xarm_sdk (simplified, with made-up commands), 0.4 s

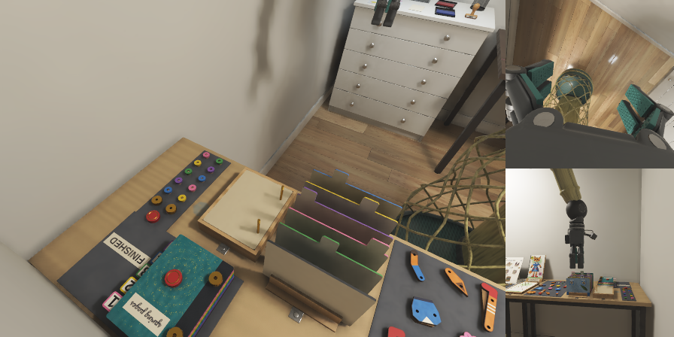R 597 -61 1127, 0 0 -100, 0 -100 0, 112. Base. Camera 647 840 1375, 23 -65 -72, -93 -36 3
arm.set_servo_cartesian([596.7, -61.0, 1126.8, -179.9, -0.1, 0.0])
arm.set_gripper_position(849)
base.move(0.0, 0.0, 0.0)

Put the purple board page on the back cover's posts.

arm.set_servo_cartesian([596.8, -59.3, 1127.0, -180.0, 0.0, 0.0])
base.move(23.4, 0.8, 4.5)
